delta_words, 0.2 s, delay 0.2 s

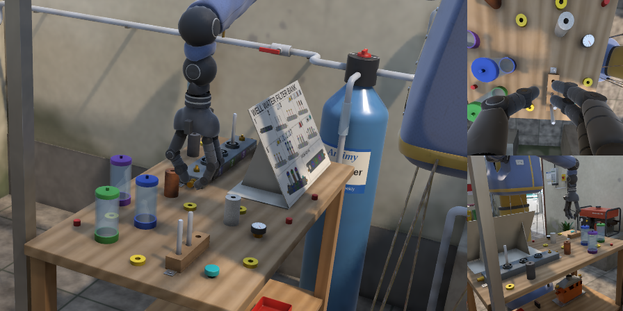R -45 622 1504, 1 100 0, 92 0 -40, 21, tips 0 -22 176, 15 21 178, -15 21 178. Base. Camera 798, 3 35 94, 100 -8 0

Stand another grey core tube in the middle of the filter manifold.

R left 1 down 7 near 79 tipleft 1 open 1t500501500i500500500m500500500 B500500500
